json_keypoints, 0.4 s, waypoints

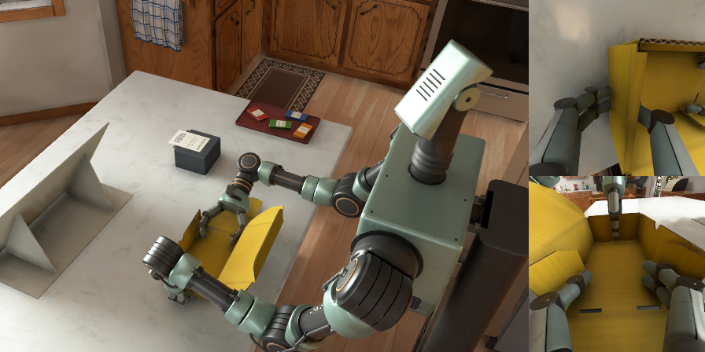R 524 -63 959, -3 94 -34, 100 3 0, 70, tips 0 -45 146, 12 43 147, -12 43 147. L 518 109 947, 1 -37 -93, 1 -93 37, 5, tips 0 8 144, 12 -14 146, -12 -14 145. Base. Camera 58 787 2073, 27 -69 -67, -91 -41 4
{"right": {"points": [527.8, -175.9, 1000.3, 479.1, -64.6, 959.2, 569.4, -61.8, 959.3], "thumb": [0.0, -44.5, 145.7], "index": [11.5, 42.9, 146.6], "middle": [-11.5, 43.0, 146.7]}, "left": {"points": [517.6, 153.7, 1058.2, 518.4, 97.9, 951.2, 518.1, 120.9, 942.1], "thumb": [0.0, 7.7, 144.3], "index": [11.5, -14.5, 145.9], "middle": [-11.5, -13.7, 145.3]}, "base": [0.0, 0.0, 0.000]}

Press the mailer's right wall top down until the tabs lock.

{"right": {"points": [530.6, -254.9, 999.6, 479.5, -143.6, 958.4, 575.4, -140.8, 958.6], "thumb": [0.0, -46.5, 144.7], "index": [11.5, 46.7, 146.6], "middle": [-11.5, 46.0, 146.7]}, "left": {"points": [517.6, 153.5, 1058.2, 518.2, 99.4, 950.6, 517.9, 118.0, 943.1], "thumb": [0.0, -13.7, 131.8], "index": [11.5, 1.9, 139.9], "middle": [-11.5, 3.4, 138.6]}}
